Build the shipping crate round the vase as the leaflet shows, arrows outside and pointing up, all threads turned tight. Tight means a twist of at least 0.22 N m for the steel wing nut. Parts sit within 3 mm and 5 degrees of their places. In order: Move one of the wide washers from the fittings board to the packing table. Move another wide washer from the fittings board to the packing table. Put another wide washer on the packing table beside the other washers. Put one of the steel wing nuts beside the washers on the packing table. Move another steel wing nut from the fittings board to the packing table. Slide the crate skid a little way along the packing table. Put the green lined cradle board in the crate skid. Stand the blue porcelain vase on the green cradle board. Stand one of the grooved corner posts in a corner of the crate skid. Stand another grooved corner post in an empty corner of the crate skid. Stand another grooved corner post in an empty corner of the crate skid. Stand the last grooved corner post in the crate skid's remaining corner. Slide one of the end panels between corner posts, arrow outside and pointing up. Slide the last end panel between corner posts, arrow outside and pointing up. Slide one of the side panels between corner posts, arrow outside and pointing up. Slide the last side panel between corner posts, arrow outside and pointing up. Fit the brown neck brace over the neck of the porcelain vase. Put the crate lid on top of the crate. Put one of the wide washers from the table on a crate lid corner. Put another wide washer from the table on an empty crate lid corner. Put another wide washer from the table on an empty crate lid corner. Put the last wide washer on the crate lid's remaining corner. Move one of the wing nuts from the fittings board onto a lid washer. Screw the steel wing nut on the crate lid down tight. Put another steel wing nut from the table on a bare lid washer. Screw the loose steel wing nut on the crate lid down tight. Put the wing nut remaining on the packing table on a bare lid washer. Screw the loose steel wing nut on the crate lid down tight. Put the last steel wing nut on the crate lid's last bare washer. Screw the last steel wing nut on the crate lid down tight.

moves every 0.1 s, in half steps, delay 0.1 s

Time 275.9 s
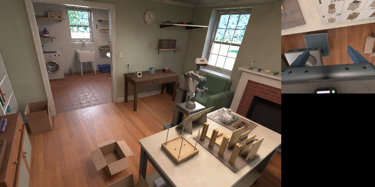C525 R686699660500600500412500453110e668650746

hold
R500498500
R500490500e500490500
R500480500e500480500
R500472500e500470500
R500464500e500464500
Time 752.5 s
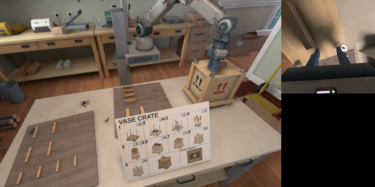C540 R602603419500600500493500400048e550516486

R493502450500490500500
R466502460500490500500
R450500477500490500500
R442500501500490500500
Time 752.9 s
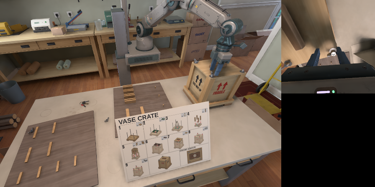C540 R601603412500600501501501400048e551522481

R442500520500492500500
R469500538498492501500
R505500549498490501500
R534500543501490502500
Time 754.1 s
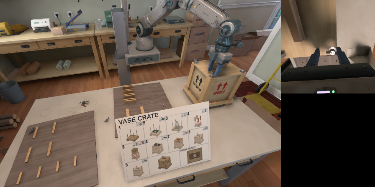C540 R597604411500600501523500403048e547520480

R446500522498492501500
R476500541498492501500
R506500548501490502500
R536500539501490502500
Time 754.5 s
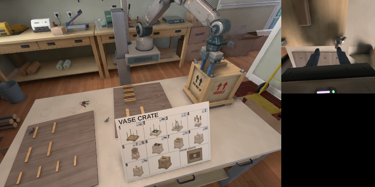C540 R591604418500600500529500404049e543513485

R549500521501490502500
R550500497502490499500
R542500473502490499500
R515502455500490500500
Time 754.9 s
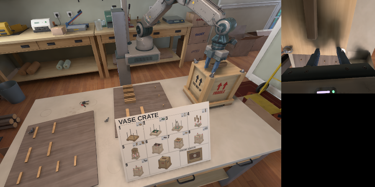C540 R600604419500600500535500406048e546516484

R488502451499490498500
R461500461500490500500
R447500476500490500500
R446500503498492501500
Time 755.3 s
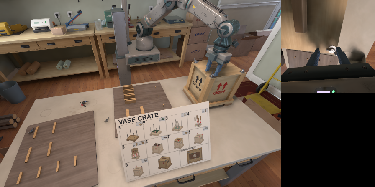C540 R597604411500600501542501409048e547521479

R451500528498492501500
R481498545500490500500
R511498547500490500500
R538500538500490500500
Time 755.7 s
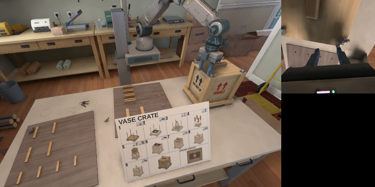C540 R590604417500600500548500412049e541513484

R550502520501490502500
R550502493501490502500
R538500467500490500500
R511500453502490499500
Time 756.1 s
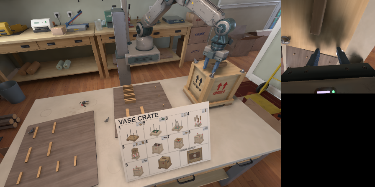C540 R599604417499600500554501416048e546518482

R484502451501490497500
R461502463499494498500
R456500478
R490502487
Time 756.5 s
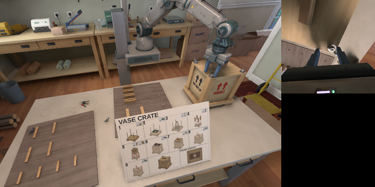C540 R595604410500600500559500419049e545521478

R530506491500500500460
R537508496500500500460
R518506498500500500460
R501500502500500500484
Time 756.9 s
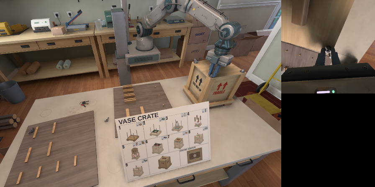C540 R598605408500600500558500419014e546524477

hold
hold
hold
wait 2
R498500501500544500500
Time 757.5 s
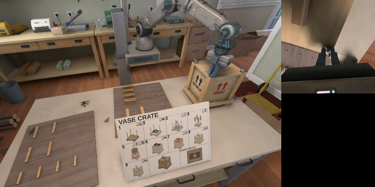C540 R598605408500600500558500419014e547525477

R498500501499586498500
R499500503499606498500
R501500502500606500500
R501500502500608500500
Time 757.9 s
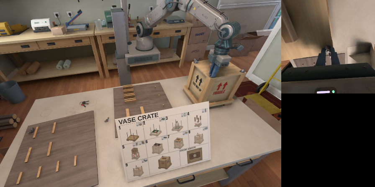C540 R598605408500600500503500400013e549524479

R501500502500608500500
R500500500499606498500
R500500500499606498500
R500500500497608499500
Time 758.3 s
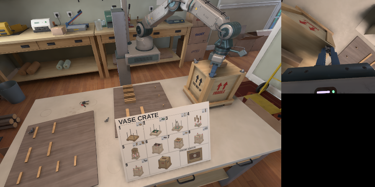C540 R598606408500600500425500433013e554525482

R500500500498602501500
R500500500500566500500
hold
hold
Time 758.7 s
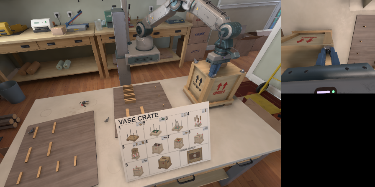C540 R598606408500600501403500475014e556525483

hold
R498500501498504501520
hold
hold
R500500500500500500500
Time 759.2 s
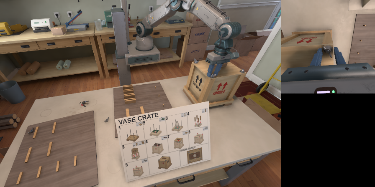C540 R598606408500600500403500476034e557525483

R500492500
R500480500
R495464508
R487452517
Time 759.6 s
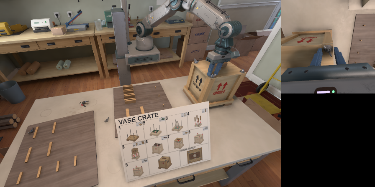C540 R598603408500600500403500476034e556523484

R472452534
R454470547500502500500e464434541
R439490550500504500500
R428506540500506500500
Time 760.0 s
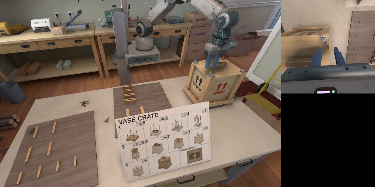C540 R593595415500600500403500476034e552514490

R421520524500510500500
R413530507500512500500
R406536493497514499500
R404540482497514499500
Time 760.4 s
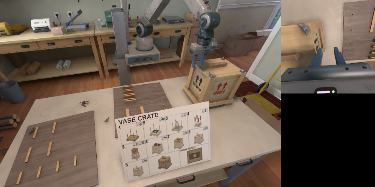C540 R577599421500600499401500483034e544505496

R402544476497516499500
R401546470498516501500
R401546470498518501500
R399546471496518500500
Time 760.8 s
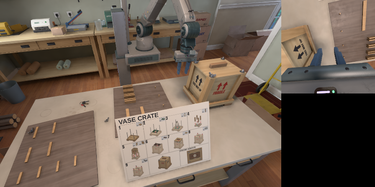C540 R556608416500600497400500494034e538504492

R399546471496516500500
R399544471496516500500
R402546472497516499500
R402546472497518499500
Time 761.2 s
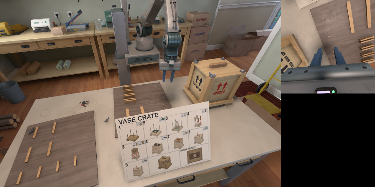C540 R532619409499600494400500508034e530508483

R399546471497516502500
R401544470497516502500
R401544470497516502500
R399546471496518500500
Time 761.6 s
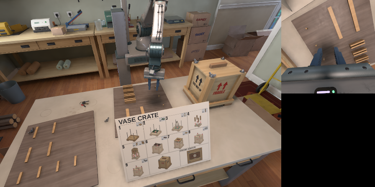C540 R514628404498600493402500519034e524513477

R399546471496518500500
R400546473497516502500
R401544470497516502500
R401544470496516500500
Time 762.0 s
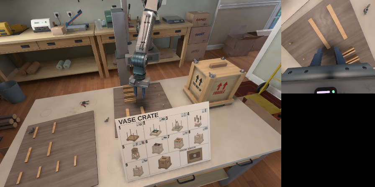C540 R490639398496600491405499532034e512524466

R399544471496518500500
R399544471497518502500
R401546470497516502500
R401546470497516502500
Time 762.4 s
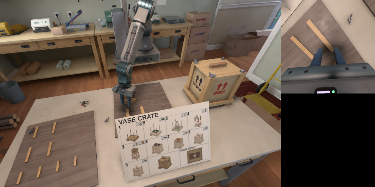C540 R469648392494599489410500544034e500536459

R400544473497516502500
R406542474497516502500
R422536478497514502500
R446524485498508501500
